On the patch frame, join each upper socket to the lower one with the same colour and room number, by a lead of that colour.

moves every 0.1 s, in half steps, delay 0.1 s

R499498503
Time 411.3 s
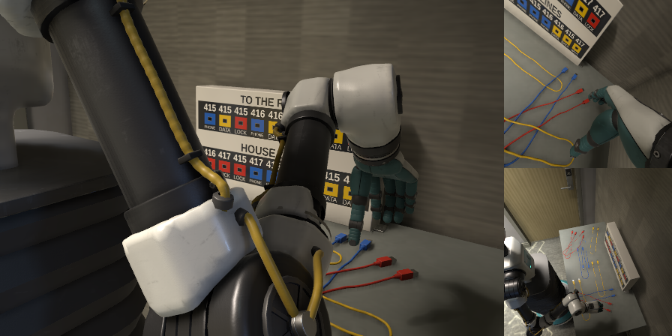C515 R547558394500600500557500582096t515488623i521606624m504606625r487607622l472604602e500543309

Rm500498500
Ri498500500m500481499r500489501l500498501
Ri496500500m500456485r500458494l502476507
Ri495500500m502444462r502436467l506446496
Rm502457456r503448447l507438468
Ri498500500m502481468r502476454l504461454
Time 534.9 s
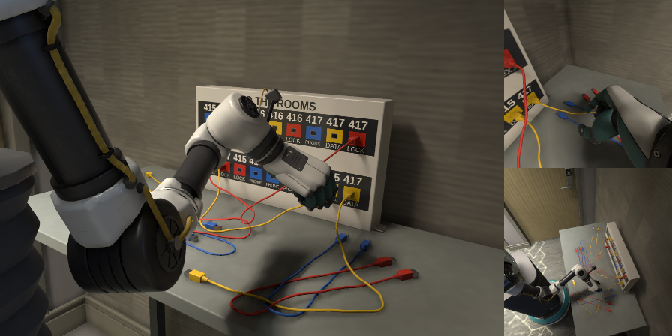C515 R531563431525583549589500455015t515525624i515568625m506543574r490540566l479539560e469549347

R438516466499444502500
R437516470499444502500
R437516473500444503500
R437518473500444503500
R434518474502444501500
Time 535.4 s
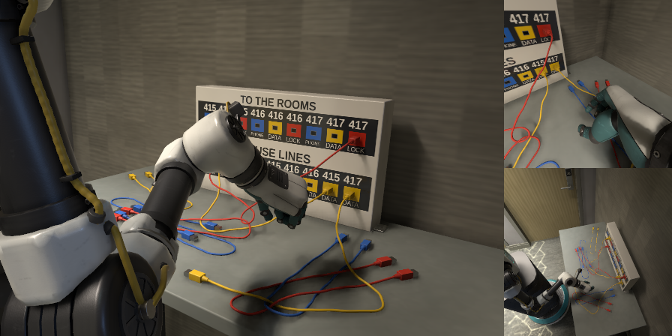C515 R515568422498584554600501502015t515525624i515568625m506543574r490540566l479539560e469551321

R434518474500444500500
R434518474502444501500
R434520474502442501500
R435522472503444502500
R437524470503446502500
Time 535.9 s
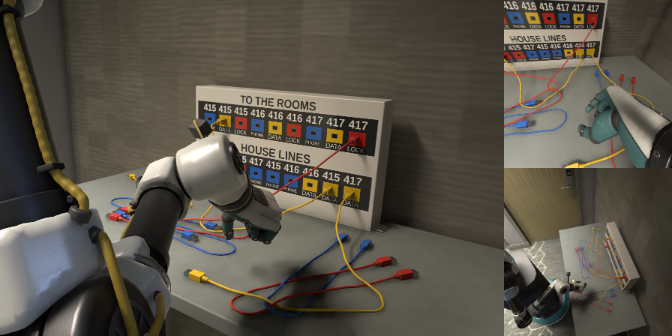C515 R497573415471583547587501550015t515525624i515568625m506543574r490540566l479539560e474544301

R441524471503452502500
R450522476503458502500
R464516484503472502500
R479510491503484502500
R488506496502490501500
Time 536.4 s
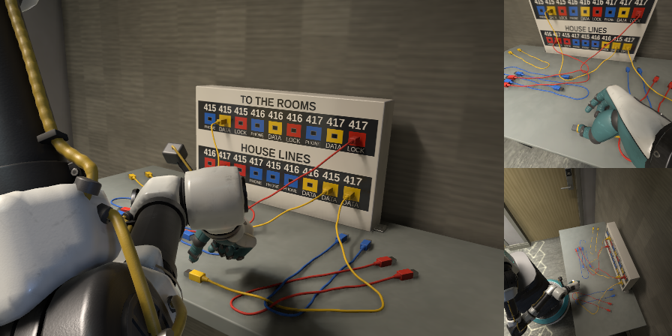C515 R483579408454581535561500579015t515525624i515568625m506543574r490540566l479539560e480537291

R492504497
R496502499500496500500
R496500502
R498500503
hold
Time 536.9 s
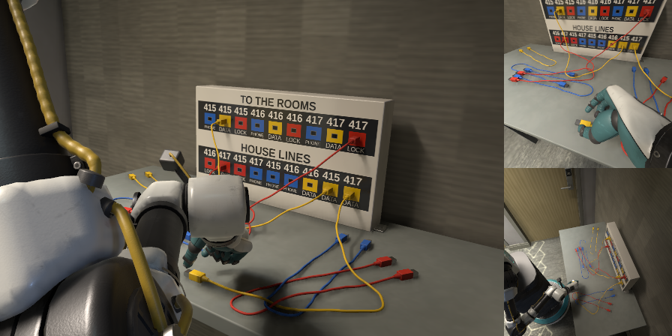C515 R481580406452581534557500582015t515525624i515568625m506543574r490540566l479539560e481536290

hold
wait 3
R499500504
R498500506
hold
hold
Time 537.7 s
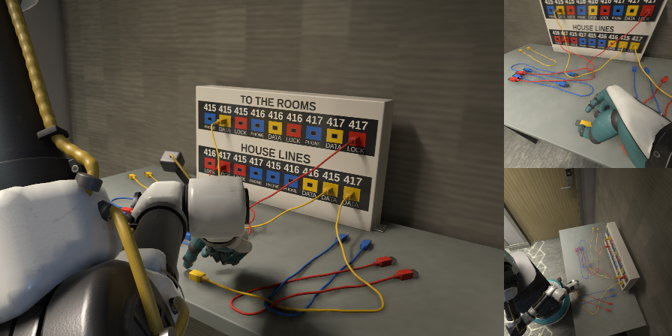C515 R481580407452581534557500582015t515525624i515568625m506543574r490540566l479539560e480537291

hold
R502516501500494500500
R503532500500490500500
R503536500500492500500
R499528502
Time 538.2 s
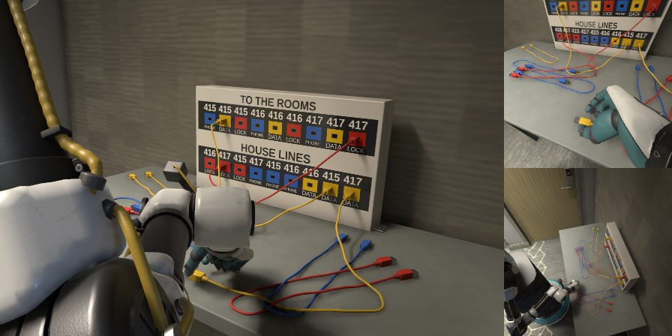C515 R482585407450581532553500585015t515525624i515568625m506543574r490540566l479539560e481537291

R498516503
hold
hold
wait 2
R500500500
hold
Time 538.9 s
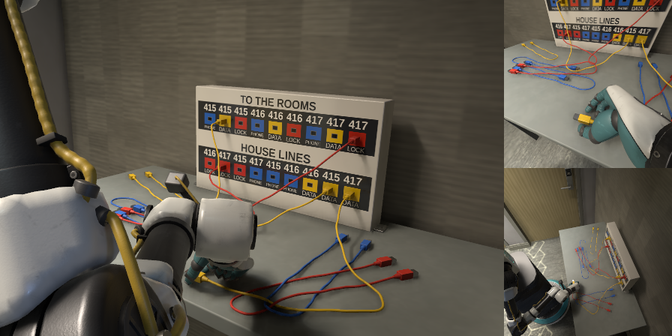C515 R482588407450581531553500585015t515525624i515568625m506543574r490540566l479539560e479538292

R500500500t499501500
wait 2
Rt498500500
Rt499505500i500497501
hold
Rt499505500i500496500
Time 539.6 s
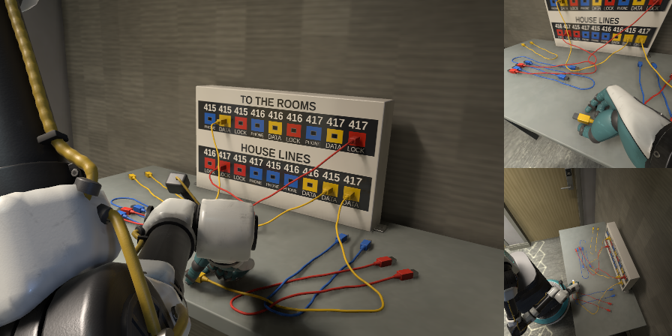C515 R482588406450581531553500585013t516528625i515567626m506543574r490540566l479539560e480538292

Rt499505500i500493500
Rt499505500i500493500
Rt499505500i500494500
Rt499506499i501493499
Rt499505498i501493498
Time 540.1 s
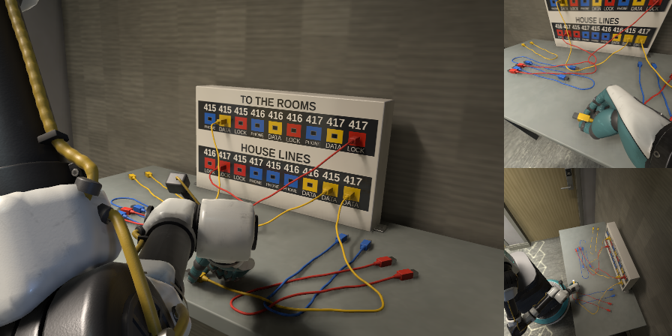C515 R482588406450581531553500585004t516533625i516561626m506543574r490540566l479539560e480538292

Rt500513495i502487495m500500497r500500498l500500498
Rt501520492i503480492r500500497l501500497
R499494504t501522492i503480492m501500497
R501470506498502499500t501518494i503484494m501500497r500500497l501501497
R504444511498504499500t500511497i502489497m500500497r500500497
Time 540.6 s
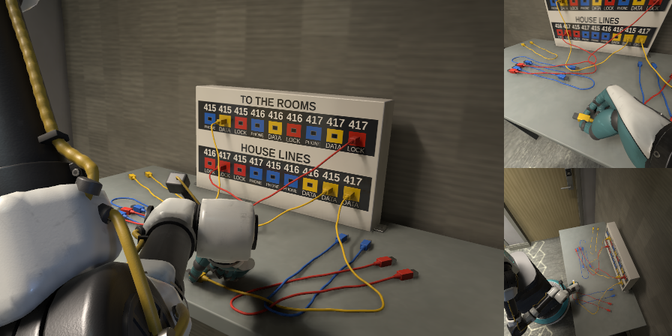C515 R482587407450581531553500585002t516534624i516558626m506544571r490540563l479539557e480538292

R516426528500516497500t500509497i501491497m500500497l500500498
R532422546498532496500m500500497r500500497l500500498
R544420560499544494500t501510497i502489496m500500497l500500498
R550422565501550496500t501513496i502488496m500500497r500501497l500501498
R556424565502554497500t501515495i502486495m500500497l500501498
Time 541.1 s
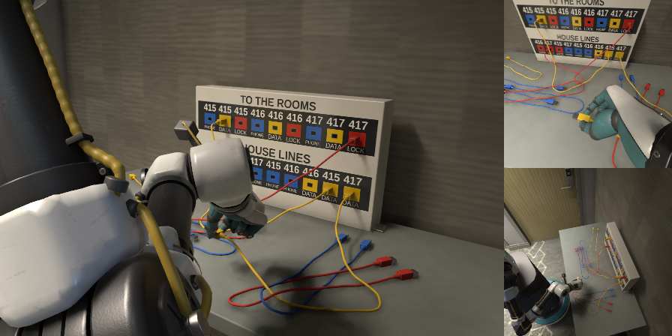C515 R490569416461582541571499570002t516534624i516559626m507544567r490540559l479540554e483539297

R559426564504556498500t502517494i503484494m500500497r500501498l500501498
R562426564504556498500t502519493i503482493r500501498
R562426564503558500500t502520493i504480492m500501498l500501499
R561426561503558500500r500501499
R560428560503558500500r500502499
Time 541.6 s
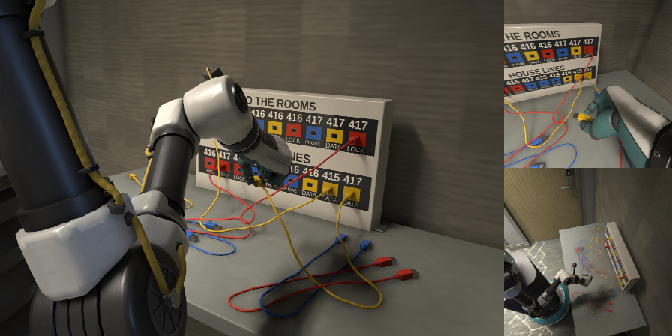C515 R507551432486581557596497528002t516535624i518559626m507545563r490542556l478541551e474549324

R560428560502556501500
R558428561502556501500
R558430561502558501500t505519493
R556436562500558503500
R557444563500554503500
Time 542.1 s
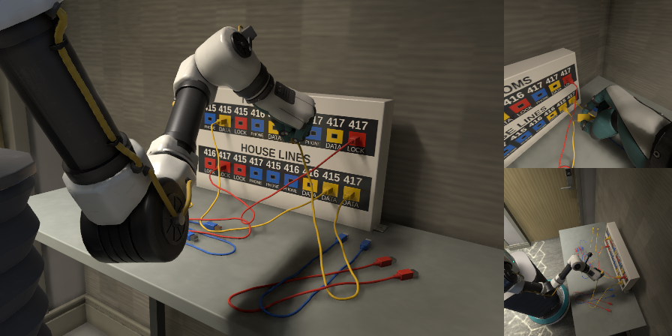C515 R524533447514580558598499479001t514535624i520559626m507545563r490543556l478542551e469545360

R556460562499550502500
R553484559497542500500t506516495i499482493
R548508556497532500500t507518493i499480491
R538532548500520500500t506520493i499479491
R529544541i501480492
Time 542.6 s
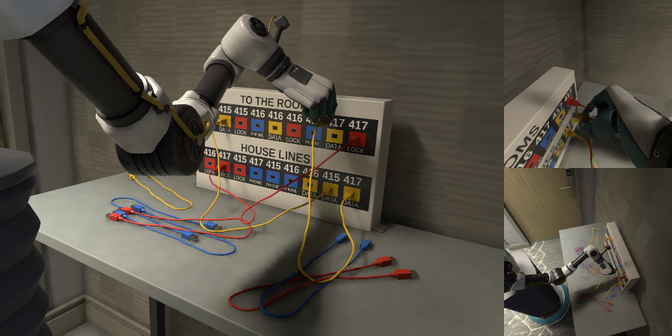C515 R539529463532581548583500445002t518534624i517559626m507545563r490543556l478542551e471527386

R519544528500502500500i503482493
R510530516
R503516505t500519493i503480492
R499506502t498513496i502486495
Rt498508498i502491497
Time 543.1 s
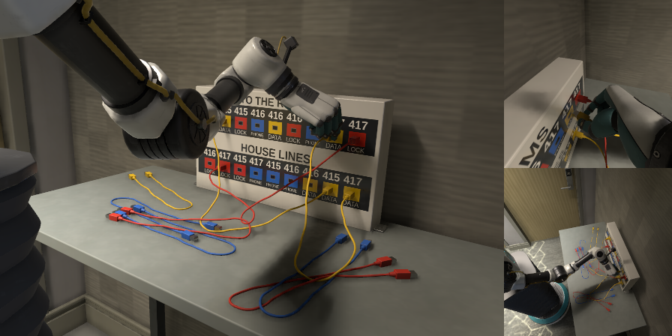C515 R543538468533581548582500443001t520535624i516559626m507545563r490543556l478542551e472522390

Ri501491497
Rt499509497
hold
hold
hold
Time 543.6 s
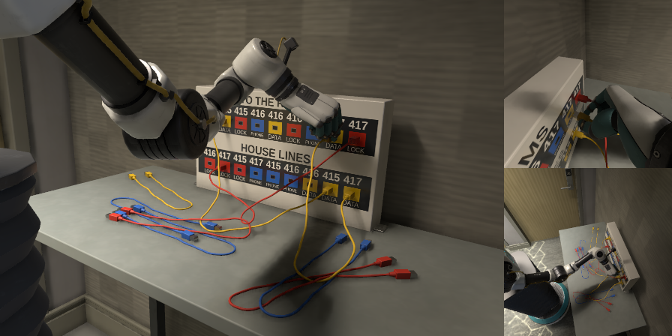C515 R543538468533581548582500443003t518534624i516559626m507545563r490543556l478542551e472522390

hold
R495494496
hold
R495494496
Rt498509497
hold
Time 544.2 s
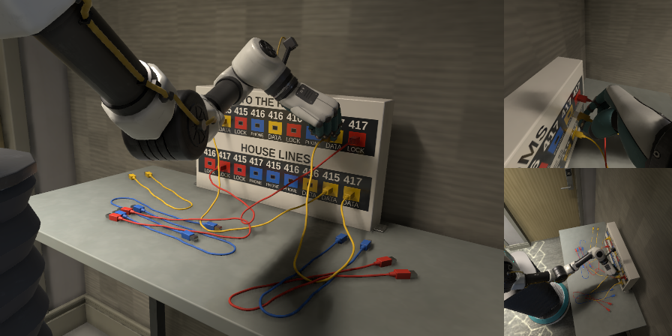C515 R543538468533581548582500443003t518534624i516559626m507545563r490543556l478542551e472522390

hold
hold
hold
hold
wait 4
R500498503
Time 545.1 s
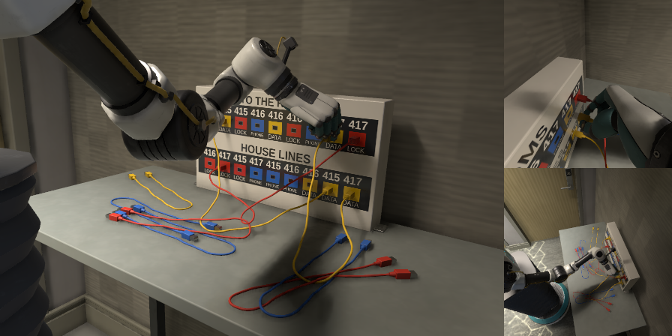C515 R543538468533581548582500443003t516534624i516559626m507545563r490543556l478542551e472522390

R502500507
R504498508
R501496506
R500496503
R500496503
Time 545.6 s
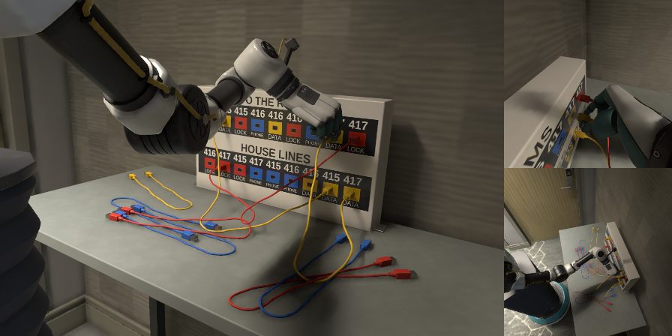C515 R544539470533581548582500443003t516534624i516559626m507545563r490543556l478542551e472520391

R501494506497502500500
R501494506494504501500
R498494503
hold
Rt502510497i502489496
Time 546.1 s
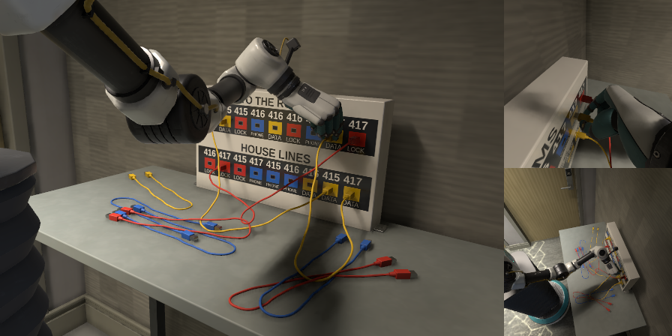C515 R544538471534583545581499441003t516534624i516559626m507545563r490543556l478542551e472517394

R498496499t502509498i502490497
hold
R499496504497504500500t502510497i502489496
R500494510492508501500t502512496i502487495
R500492513492508501500t502514496i502485495
R503494512t502516495i502483494
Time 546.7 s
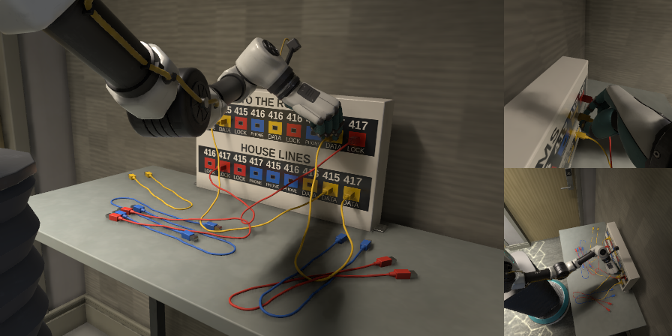C515 R544538472535584542579498439003t516534624i516559625m507545563r490543556l478542551e472514396

R503496510t502518494i503481493
Rt504518493i504478491
hold
hold
R499496502t502509497i502489496
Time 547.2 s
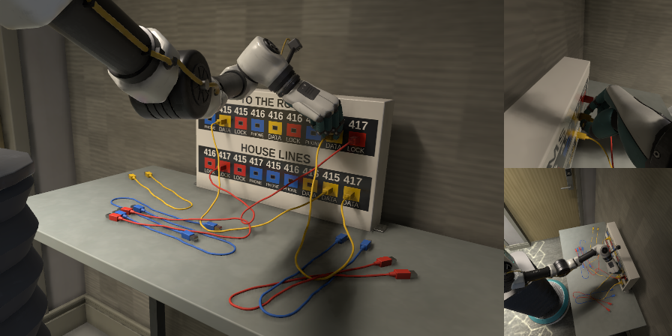C515 R545538473535585539578497438001t515536624i516560626m507545563r490543556l478542551e472509399

R497496500t499500500i500501500
R493498492506500499500t500498500i500502500
R488498483510498497500t500496500i500504500
R485500473510498497500t500496500i499503500
R485498470510498497500
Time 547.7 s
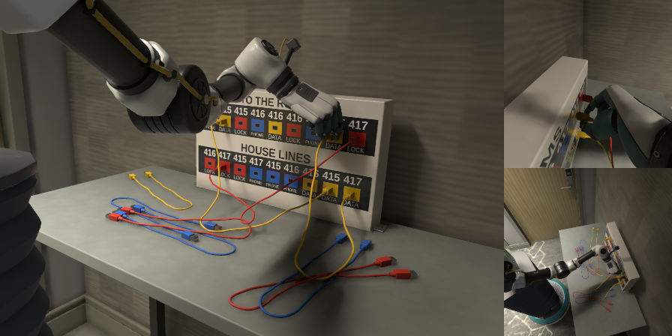C515 R544538471535583543579498438006t515533624i515563626m507545563r490543556l478542551e472514396

R491496480507498498500t500498500i500501500m500499504r500498504l501498502
R495496491l500499503
Rt500499500m500499508r500498507l501498506
Rm500500505l500500504
R497496498l500500502
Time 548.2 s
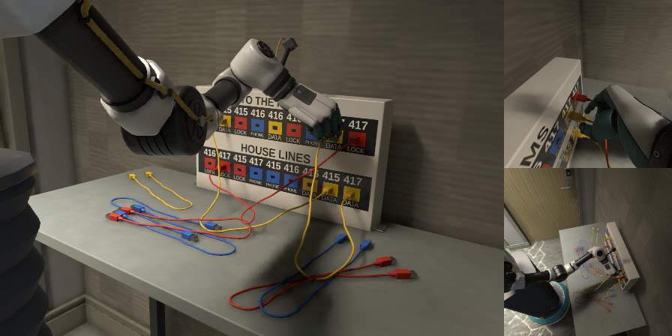C515 R542538468536581547579500439009t515530624i515565626m507543569r490541561l478540555e471521391

Rm500500502r500500502l500500502
Rm499500502r500500502
Rt500504501i500494500m499500504r500500503l501499503
hold
Rt500504500i500493499m500500502
